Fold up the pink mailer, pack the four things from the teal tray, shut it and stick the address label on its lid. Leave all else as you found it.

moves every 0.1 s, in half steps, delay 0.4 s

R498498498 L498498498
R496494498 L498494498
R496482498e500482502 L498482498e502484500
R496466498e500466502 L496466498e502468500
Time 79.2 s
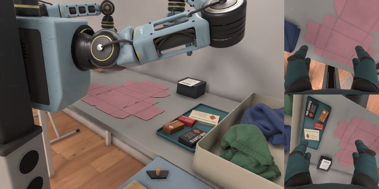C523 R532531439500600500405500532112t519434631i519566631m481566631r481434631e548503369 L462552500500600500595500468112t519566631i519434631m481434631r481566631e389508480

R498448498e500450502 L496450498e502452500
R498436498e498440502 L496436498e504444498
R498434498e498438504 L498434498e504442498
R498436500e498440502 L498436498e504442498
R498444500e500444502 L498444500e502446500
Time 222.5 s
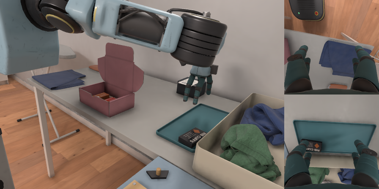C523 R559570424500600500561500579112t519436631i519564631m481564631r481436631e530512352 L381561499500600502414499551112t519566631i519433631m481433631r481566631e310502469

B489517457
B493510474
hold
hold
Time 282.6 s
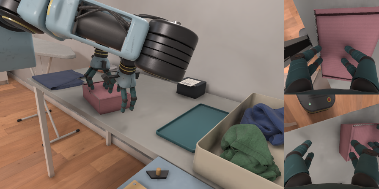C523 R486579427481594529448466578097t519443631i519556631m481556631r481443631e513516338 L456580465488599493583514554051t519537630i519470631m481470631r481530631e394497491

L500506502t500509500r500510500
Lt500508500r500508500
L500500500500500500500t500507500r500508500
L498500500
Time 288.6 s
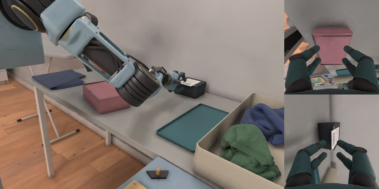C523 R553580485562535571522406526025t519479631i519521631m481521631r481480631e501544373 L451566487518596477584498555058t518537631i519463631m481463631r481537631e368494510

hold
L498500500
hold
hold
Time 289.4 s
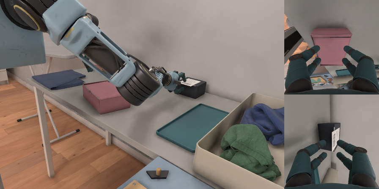C523 R553579485562534571522406526025t519479631i519521631m481521631r481480631e501544373 L451565487518596477584498555058t518537631i519463631m481463631r481537631e367494510

R528512532t500502500i500497499r500503499
R522504526t500506498i500490496m500491497r500510496
R514502518t500502499i500497499m500498499r500503499
Rt500505499i500492498m500493498r500508498
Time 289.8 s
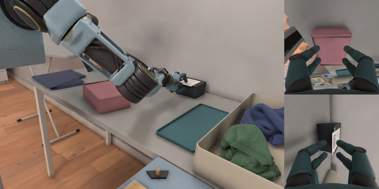C523 R557582489562534571522406526018t519482631i519517631m481518631r481483631e500544381 L451565487518596477584498555058t518537631i519463631m481463631r481537631e367494510

R502498502t500498502i500504502m500503502r500496502
Rt500500502i500500502m500500502r500499502
Rt500503501i500504502m500498502r500501502
Rt500506500
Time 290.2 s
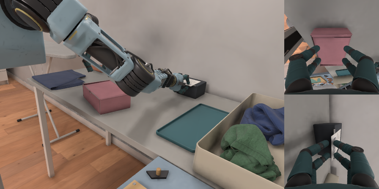C523 R561583494562534571522406526008t519487630i519511629m481512630r481489629e498542387 L451565487518596477584498555058t518537631i519463631m481463631r481537631e367494510

Rt500506500i500502500m500495500r500505500
Rt500506500m500494500r500505500
R498498498t500502499i500497499m500497499r500502499
Rt500505497i500489496m500490495r500508496
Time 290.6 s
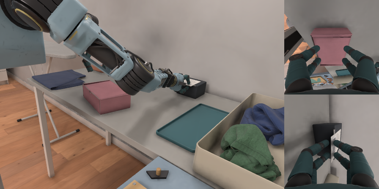C523 R561583494562534571522406526008t519488631i519512631m481512631r481489631e498542387 L451565487518596477584498555058t518537631i519463631m481463631r481537631e367494510

Rt500509494i500481492m500482490r500516491
Rt500513492i500477488m500476486r500521487
Rt500512493i500481490
Rm500478487
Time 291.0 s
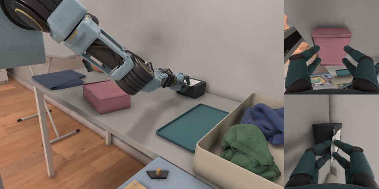C523 R561583494562534571522406526002t519494631i519512631m481509632r481493631e498542387 L451565487518596477584498555058t518537631i519463631m481463631r481537631e367494510

Rr500519489
Rt500511494
R494496492
R486488484
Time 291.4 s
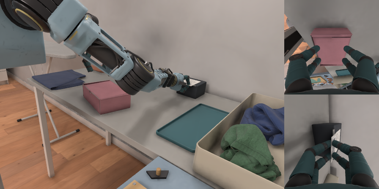C523 R562583494562534571522406526000t519496629i519508629m481507631r481495630e498542387 L451565487518596477584498555058t518537631i519463631m481463631r481537631e367494510

R476468470 L498504498t500490500i500509500m500509500r500490500
R461434455502500500500 L498520496t500488500i500512500m500512500r500488500
R453394447e545474415 L496530494t500488500i500512500m500512500r500488500
R449362453500498500500 L498526496t500497499i500505499m500505499r500496499
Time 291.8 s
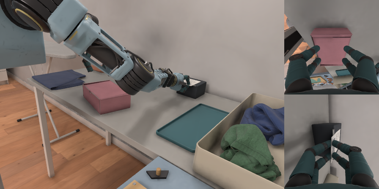C523 R562583494562534571522406526000t519496629i519508629m481507631r481495630e499542386 L451566487518596477584498555058t518537631i519463631m481463631r481537631e367494510

R431362459498486500500 Lt500490497i500516495m500516495r500484495
R393394456494460500500 Lt500498500i500505499m500505499r500496499
R355440448490434500500 Lt500490498i500515496m500515496r500485496
R329476443488420500500 Lt500501501i500499501m500499501r500502501
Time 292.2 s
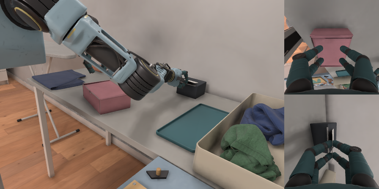C523 R556571487562533571522406525000t519497629i519508629m481507630r481496629e505539373 L451569486518596477584498555036t518525631i519474631m481474631r481526631e368496510

R319494443488416502500 Lt500502501i500495502m500495502r500505502
R315504445488416502500e521420434
R315506447488416502500
R315508445488416502500 Lr500502501
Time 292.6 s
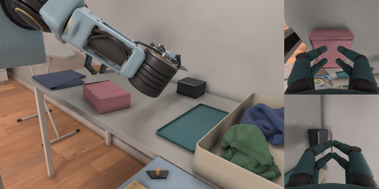C523 R537555480544537582515407533000t519497629i519508629m481507630r481496629e511529356 L451570487518596476584498555017t518518629i519485629m481485629r481516628e368496510

R319506445488416502500
R325506449488420502500
R343504454490428502500
R369502464492442502500
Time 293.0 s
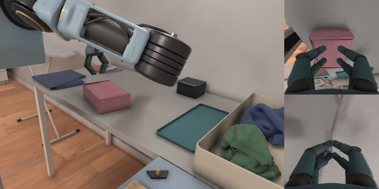C523 R506555472502543590497410543000t519497629i519508629m481507630r481496629e514517347 L451570486518596477584498555027t518522631i519479631m481478631r481522631e368496510

R404500476494456502500
R442498485
hold
R488498496
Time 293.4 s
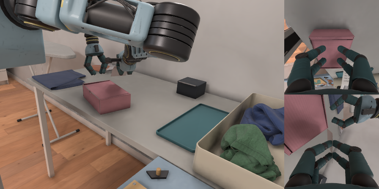C523 R478557463465549580478413544000t519497629i519508629m481507630r481496629e517508350 L451570486518596477584498555028t518522631i519478631m481478631r481523631e368496510

R494500498500498500500t500509495i500481489m500478487
hold
hold
R494528506492500494500 L500498498
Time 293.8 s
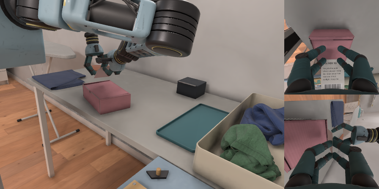C523 R468557461453550573473413542000t519497629i519508629m481507630r481496629e517508351 L451570486518596477584498555028t518522631i519478631m481478631r481523631e368496510

R492554510486500490500 L502498494
R494568506486500490500 L504500494
R500566496 L506502490
R506558486492500494500 L518512472
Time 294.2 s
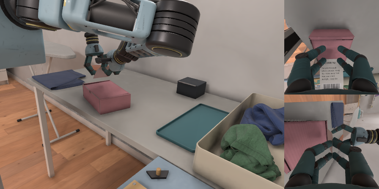C523 R468557461453550572472413542000t519496629i519507629m481507630r481496629e517508352 L451570486518596477584498555028t518522631i519478631m481478631r481523631e368496510

R510554482492500492500 L529524450
R508548482488500492500 L537532437
R508542488488500492500 L537536439e558514489
R504528492 L527534456
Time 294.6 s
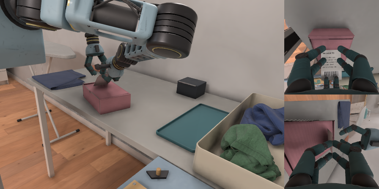C523 R468568462455557569469418548000t519496629i519507629m481507630r481496629e518511357 L452570485518596477584498555028t518522631i519478631m481478631r481523631e370496510

L516532472
L506530484
R496498500 L502526490
R492494506 L500518496
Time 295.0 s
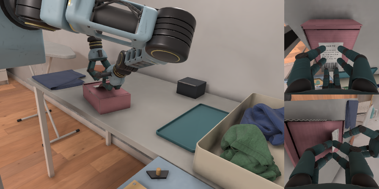C523 R469576459457563565465422553000t519496629i519507629m481507630r481496629e518512358 L458576476518596477584498555028t518522631i519478631m481478631r481523631e379499508

R488488514t500507497i500486493m500483491r500514493e502494520
R488490514t500503499i500495498m500494497r500505498
R492494510t500499500i500501500m500501500r500499500 Lt500501501i500499501
Rt500497500i500503500m500503500r500496501
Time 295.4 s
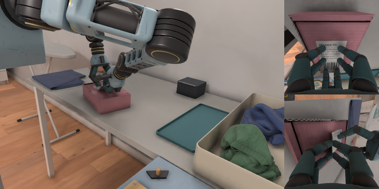C523 R469577459458564564465423553000t519496629i519507629m481507630r481496629e518512358 L460580473518596477584498555028t518522631i519478631m481478631r481523631e382501508

Rt500495500i500505500m500504500r500494501
Rt500487501i500512500m500511500r500485501
Rt500485501i500509501m500510500r500483501
Rt500485501m500507500r500483501
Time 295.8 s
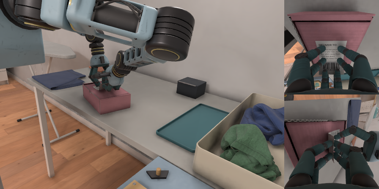C523 R468576461458564564465423554000t519495629i519509630m481509631r481496629e518511360 L460580473518596478584497555028t518522630i519478631m481478631r481523631e382500508

Rt500488502r500486501
Rr500490501 Lt500502501i500499501
Rt500501500i500495498m500493498r500504499 Lt500502502
Rt500511498i500486495m500484495r500518496
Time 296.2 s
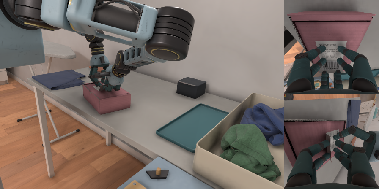C523 R468576461458564564465423553019t519483630i519518630m481518631r481484630e518511360 L460580473518596478584497555028t518522631i519478631m481478631r481523631e382500508

Rt500518495i500478491m500477490r500527491 Lt500503502
Rt500515495i500481492m500481491 L498512498498500500500
Rt500509497i500490496m500490496r500514495 Lt501504501
Rt500504499i500500501m500498500r500508498
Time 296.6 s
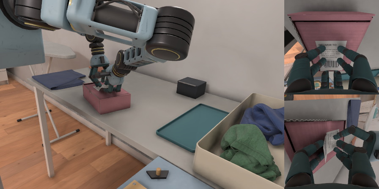C523 R468576461458564564465423554024t519476631i519517630m481517630r481477630e518511360 L460580473518596478584497555028t518521631i519477631m481478631r481523631e382500508

Rt500502500i500504503m500502502r500504500
Rt500500501i500506504m500504503r500501501 L498512498t501504501
Rt500498501m500504502r500499501 Li500499501
Rt500498501i500506502m500505502r500498500 Lt500504501
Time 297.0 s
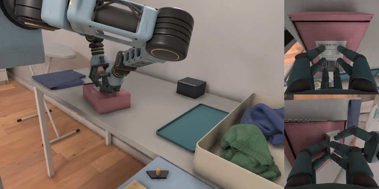C523 R468577461458564564465423554000t519487629i519503625m481503626r481489628e518512361 L460580473518596478583497555028t519521631i519477631m481478631r481523631e382500508

Rt500498501i500505502m500505502r500497501 Lt500505501
Rt500498501
Ri500503501m500503501
R500502500i500503501m500503501r500498501
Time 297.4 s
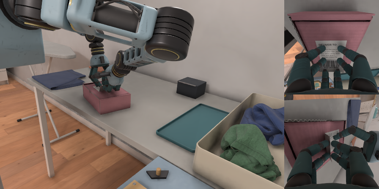C523 R468576461458564564465423553006t519486630i519508629m481507628r481488630e518512361 L460580473518596478584497555028t519522631i519478631m481478631r481523631e382500508

Rt500498500 Li500498501
Rr500498500
Lt500504502
Ri500501500m500501500r500497500 Li500497501
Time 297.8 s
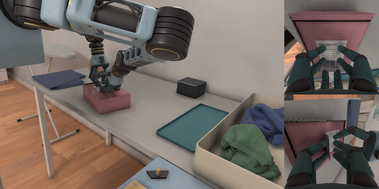C523 R468576461458564564465423553012t519484631i519512630m481511630r481486630e518511360 L460580473518596478583497555028t519522631i519478631m481478631r481523631e382500508

hold
Rr500498501
R498500502490500492500
R496502504472500480500 Lt499505501
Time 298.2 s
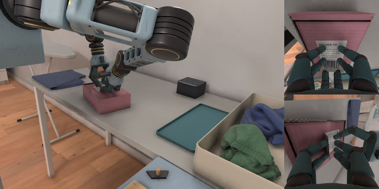C523 R468576461458564564465423554014t519483630i519514631m481513631r481485630e518511360 L460580473518596478583497555028t519522631i519478631m481478631r481523631e382500508

R496502506454500469500 Li500497501
R496504506443500463500
R498506504441500461500t500499501e490462612 Lt500505501
R500506502445500461500
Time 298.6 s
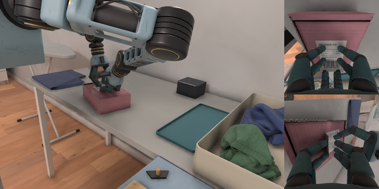C523 R468576461459567562463426556015t519483630i519514631m481514631r481485630e518511363 L460580473518596478583497555028t519522631i519478631m481478631r481523631e382500508

R502506498453500467500
R506504492468502477500 Lt500505502
R510502486482502486500 Li500496501
R512500482t500499500i500504500m500505500r500498500
